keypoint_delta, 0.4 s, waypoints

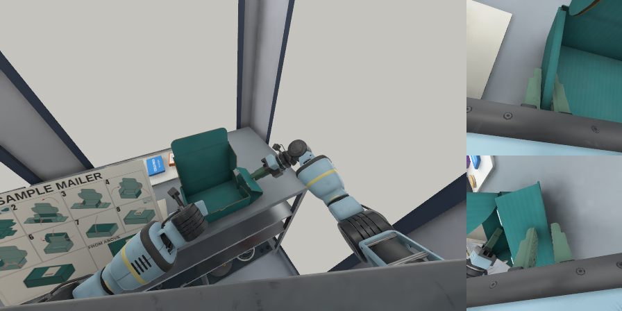R 93 538 463, -74 67 -2, 63 71 32, 21. L -171 565 327, -29 74 60, 89 -2 45, 10. Base. Head -5 42. Camera 599, 0 67 74, 100 0 0

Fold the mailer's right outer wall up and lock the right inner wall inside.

R510491506499499500499499500 L502511499493495501501495505 B500500500
